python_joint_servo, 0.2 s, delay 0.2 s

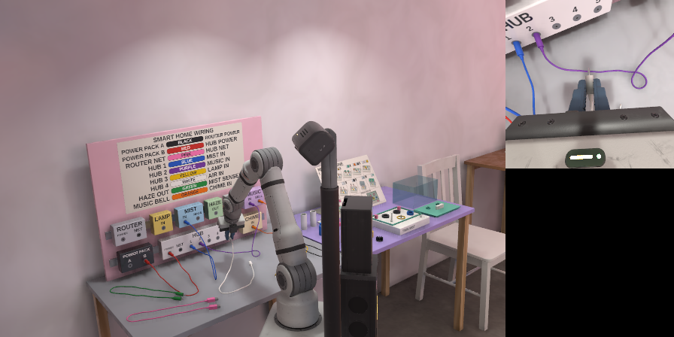R joints 46 19 114 -15 18 23, 440 -423 879, 28 -41 -87, -83 -56 0, 11. Torso joints 361. Base. Camera -231 1455 1691, 27 -93 -25, -96 -26 -6
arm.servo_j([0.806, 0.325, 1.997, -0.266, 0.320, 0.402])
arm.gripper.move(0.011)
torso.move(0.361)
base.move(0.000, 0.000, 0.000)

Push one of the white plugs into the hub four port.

arm.servo_j([0.875, 0.508, 1.790, 0.214, 0.336, -0.330])
arm.gripper.move(0.000)
